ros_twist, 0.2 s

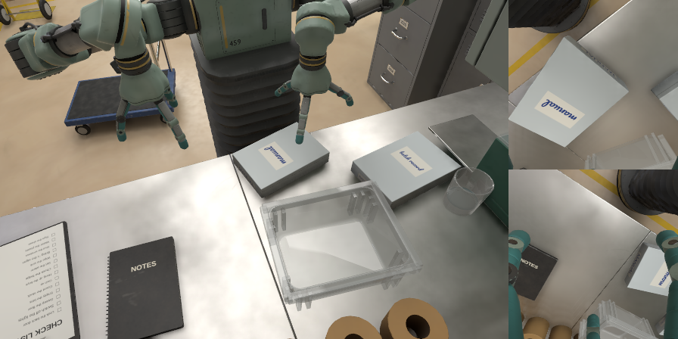R 428 -299 227, 0 0 -100, 0 100 0, 142, tips 0 -82 147, 71 41 147, -71 41 147. L 411 63 127, 2 -1 -100, 9 100 -1, 142, tips 0 109 127, 96 -56 128, -96 -55 129. Camera 1024 -229 717, -63 14 -76, 29 95 -7

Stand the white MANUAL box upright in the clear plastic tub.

right_twist: {linear: {x: 0.002, y: 0.000, z: -0.001}, angular: {x: 0.00, y: 0.00, z: 0.00}}
right_gripper: {position: 0.142}
right_thumb: {thumb_x: 0.000, thumb_y: 0.000, thumb_z: 0.000}
right_index: {index_x: 0.000, index_y: 0.000, index_z: 0.000}
right_middle: {middle_x: 0.000, middle_y: 0.000, middle_z: 0.000}
left_twist: {linear: {x: 0.025, y: -0.067, z: 0.039}, angular: {x: 0.01, y: -0.03, z: -1.42}}
left_gripper: {position: 0.142}
left_thumb: {thumb_x: 0.000, thumb_y: 0.000, thumb_z: 0.000}
left_index: {index_x: 0.000, index_y: 0.000, index_z: 0.000}
left_middle: {middle_x: 0.000, middle_y: 0.000, middle_z: 0.000}
